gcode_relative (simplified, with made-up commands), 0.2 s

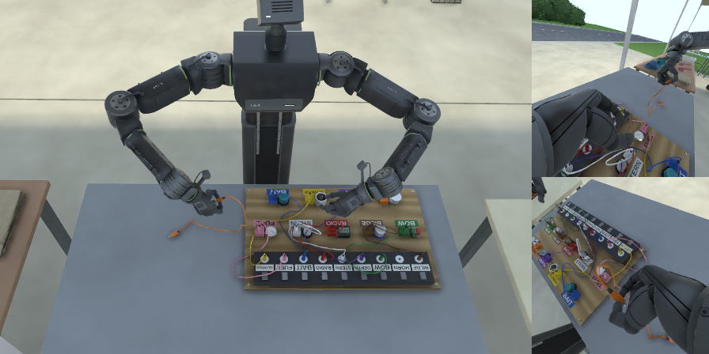R 423 -184 218, -69 38 -61, 72 35 -59, 2, tips 15 28 90, 15 49 91, 5 38 53, -8 36 47, -19 36 43. L 465 146 260, -49 -58 -65, -80 59 8, 15, tips 12 -20 104, 12 -58 105, 6 -37 63, -8 -34 55, -18 -33 50. Base. Camera 1261 -97 1436, -61 4 -79, 4 100 3

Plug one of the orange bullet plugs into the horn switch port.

T1 G91 G1 X-5.2 Y35.1 Z17.6 A-2.9 B7.1 C-10.1 S0.4
T2 G91 G1 X-0.3 Y-49.4 Z12.7 A-6.5 B3.7 C-4.5 S15.1
